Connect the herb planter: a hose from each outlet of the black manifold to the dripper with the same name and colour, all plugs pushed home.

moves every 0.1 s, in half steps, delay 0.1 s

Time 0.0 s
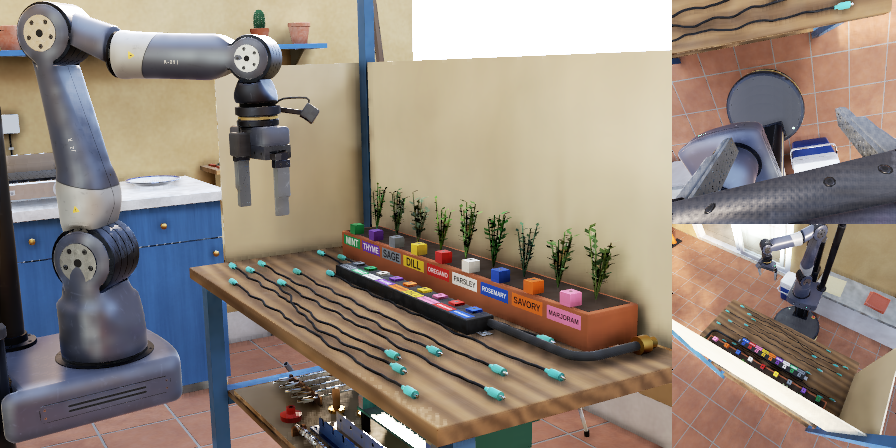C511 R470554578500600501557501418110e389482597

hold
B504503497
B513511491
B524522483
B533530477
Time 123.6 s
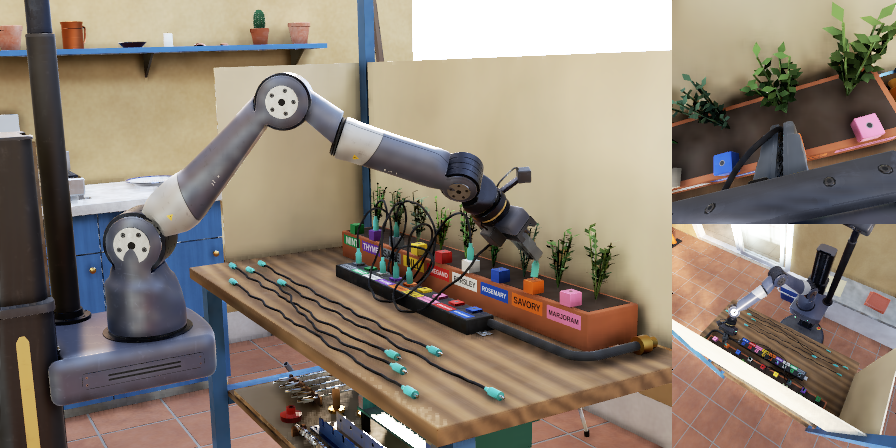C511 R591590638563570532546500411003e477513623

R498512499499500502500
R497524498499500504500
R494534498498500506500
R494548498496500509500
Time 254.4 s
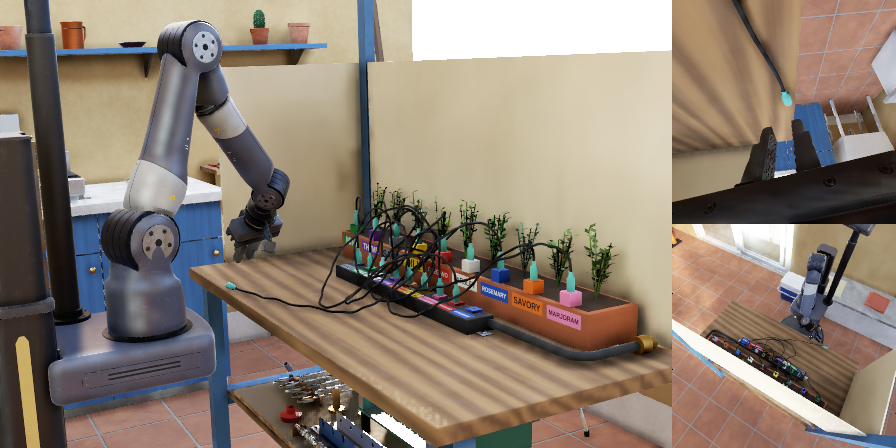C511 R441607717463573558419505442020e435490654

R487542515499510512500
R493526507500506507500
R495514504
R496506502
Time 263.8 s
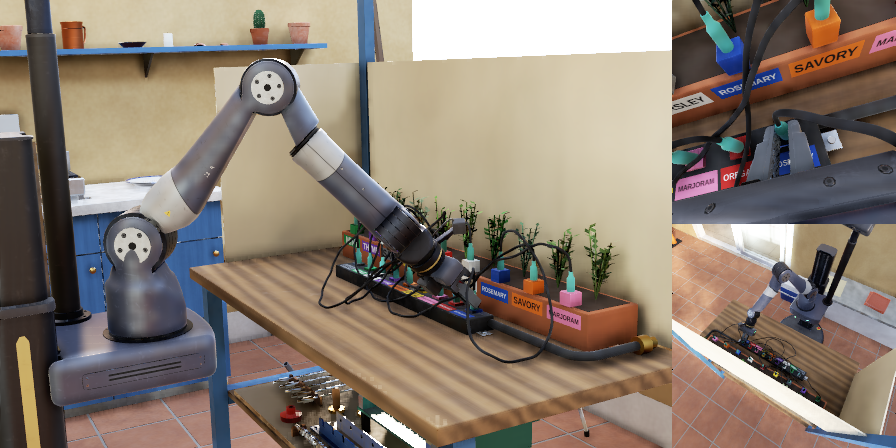C511 R562613642564570533545500411012e471506624

hold
R497496500500500500510
R497496500501500498508
hold
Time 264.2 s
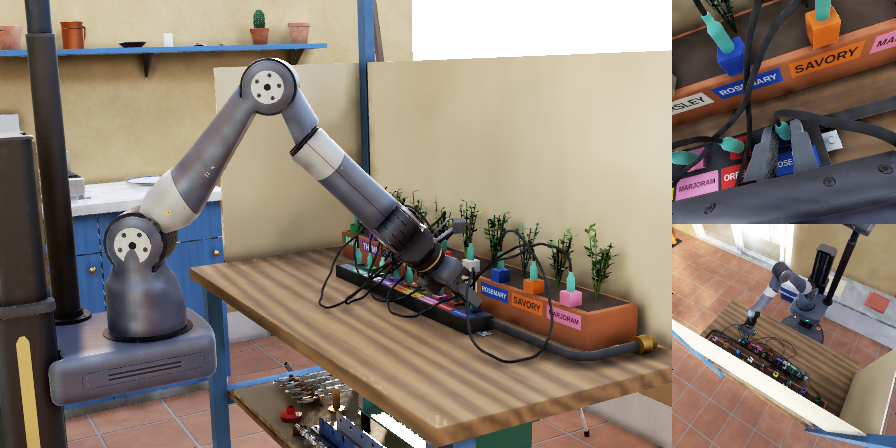C511 R562613642564570533545500411020e471506624

R498498499502500501500
R494494498
R487486493
R477472488
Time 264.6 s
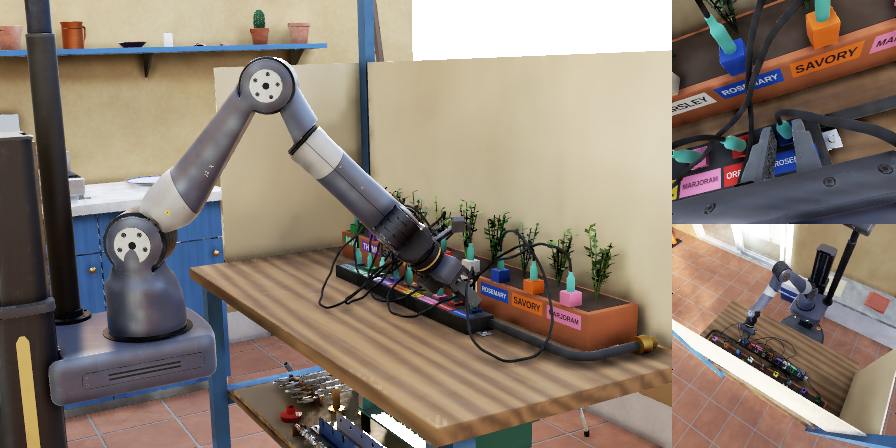C511 R561611641563570533545501411020e470505624

R466454483
R453440476
R442430471
R438424470
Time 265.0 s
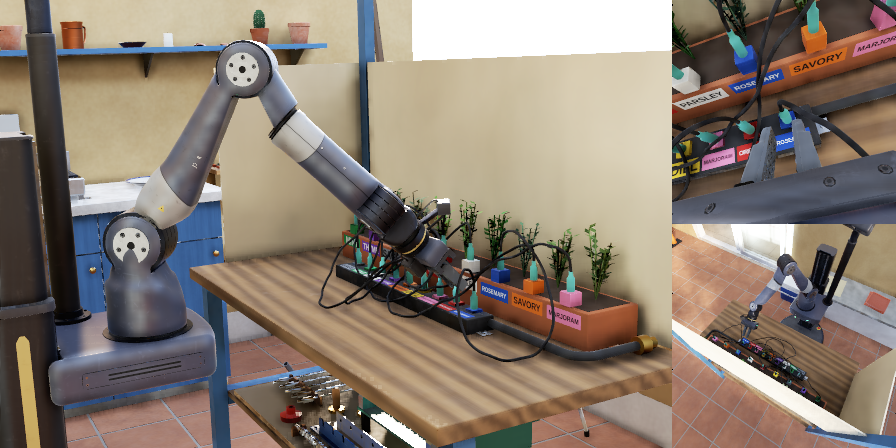C511 R552599636564570533545501411020e457496622

R438422470
R438424470
R437424467
R437424467
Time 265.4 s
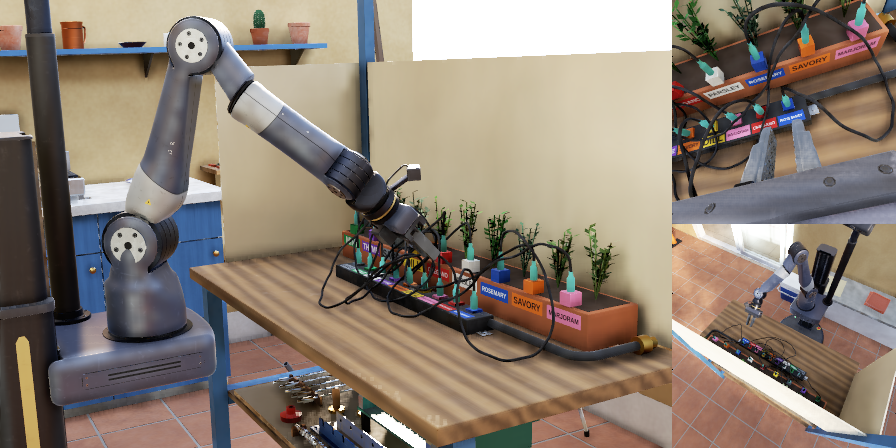C511 R538582629564570533545501411020e437486621

R437422467
R438424470500500500540
R439424468
R446432473
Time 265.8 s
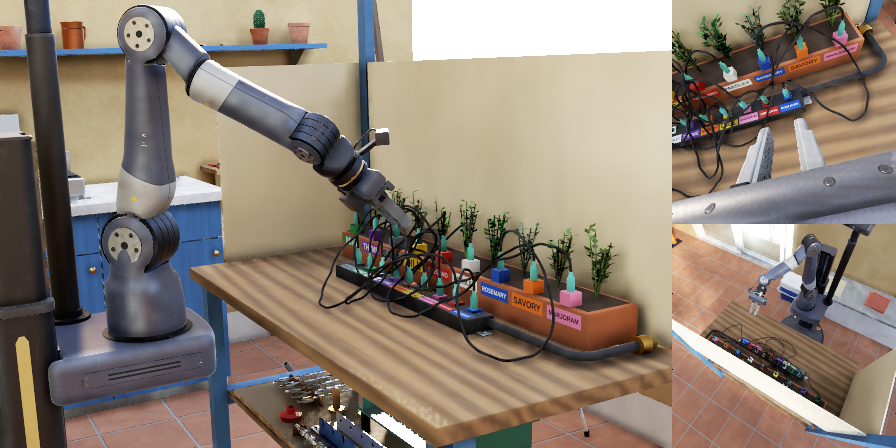C511 R524565622564569533545501411034e417482624

R456446478499500502500
R469460485
R481474489
R490486493
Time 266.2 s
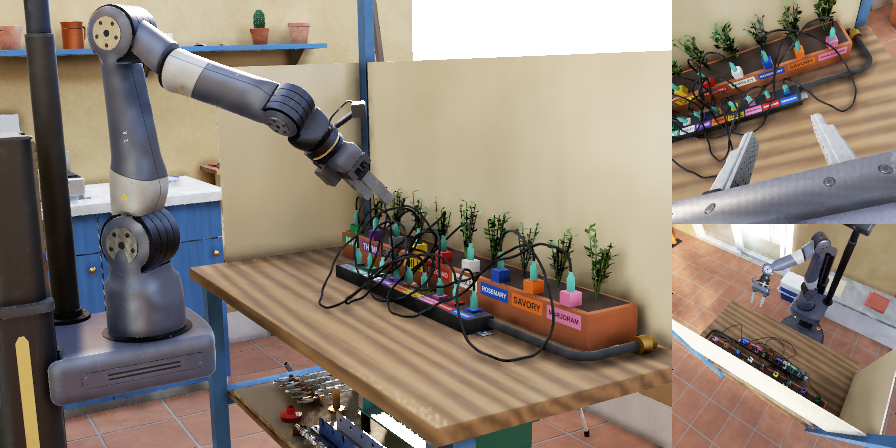C511 R517556619563570533545501411060e407482627

hold
R500498500
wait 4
R503502500
hold
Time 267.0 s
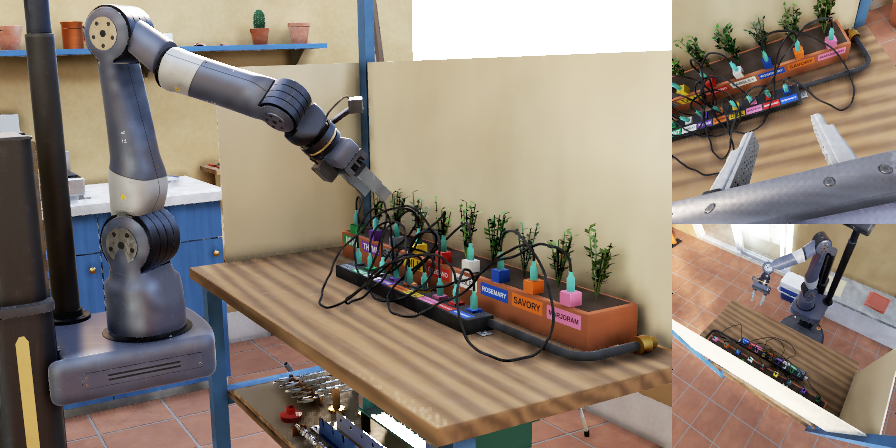C511 R516555618563570533545501411060e407482627

hold
hold
hold
hold
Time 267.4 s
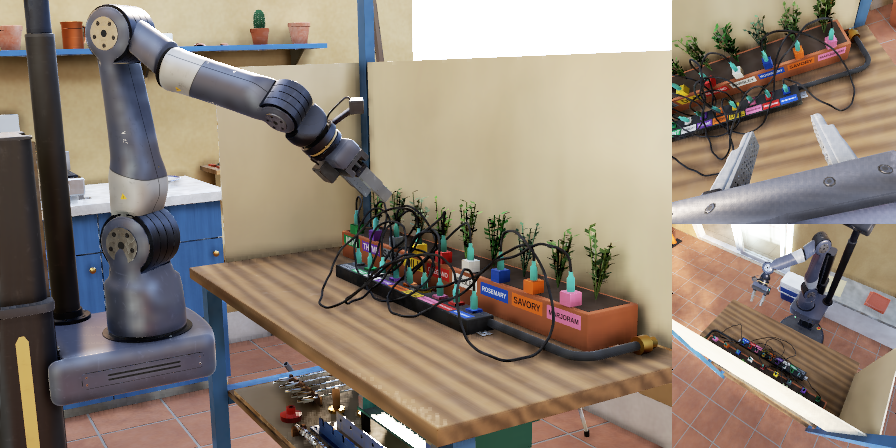C511 R517555618563570533545501411060e407482627

hold
hold
hold
hold
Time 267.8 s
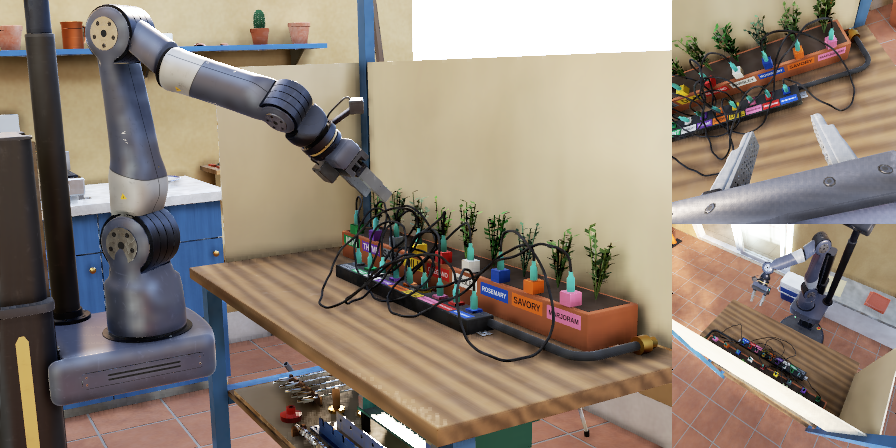C511 R517555618563570533545501411060e407482627

done
